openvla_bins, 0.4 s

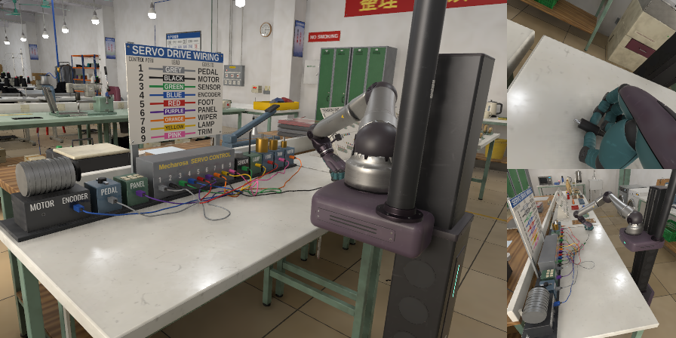R 357 66 1447, 10 93 35, 58 23 -78, 3, tips 17 33 106, 18 59 108, 7 44 74, -10 40 66, -21 39 60. Base. Camera 403, 4 -97 -25

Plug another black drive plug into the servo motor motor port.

128 128 128 128 128 128 0 129 134 125 130 123 124 128 128 126 128 128 126 128 128 126 128 128 128
